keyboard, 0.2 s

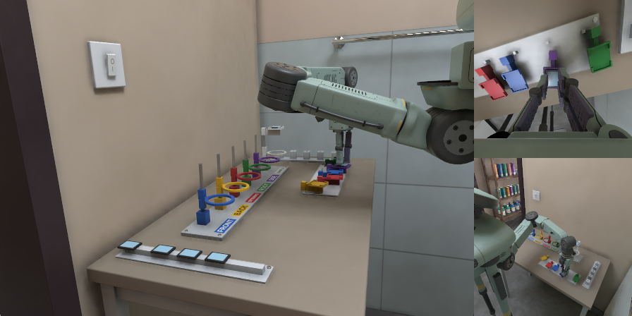R 318 267 1086, 0 100 0, 61 0 79, 17. Base. Camera 324, -1 22 97, 100 5 0

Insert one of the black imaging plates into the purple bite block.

> a14 r8 w11 z10
